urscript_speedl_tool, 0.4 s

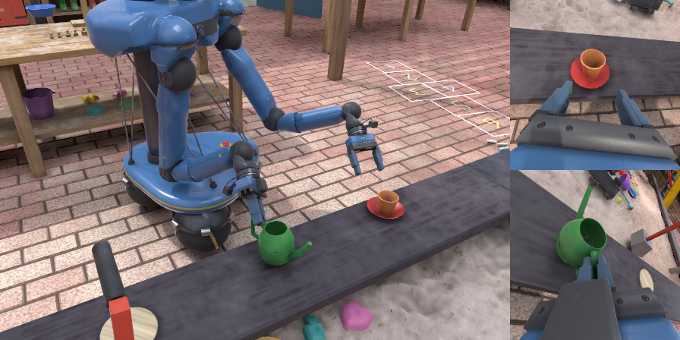R 16 728 881, 24 54 -81, -46 -67 -58, 13. L 404 739 1177, 23 64 -73, -96 0 -29, 80. Camera 849, 0 53 84, 100 -1 0

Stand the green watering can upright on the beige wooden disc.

speedl(in_tool([0.051, -0.040, -0.006, 0.18, 0.25, -0.20]), a=5) # right
rq_move(255) # right
speedl(in_tool([0.000, 0.000, 0.000, 0.00, 0.00, 0.00]), a=5) # left
rq_move(38) # left
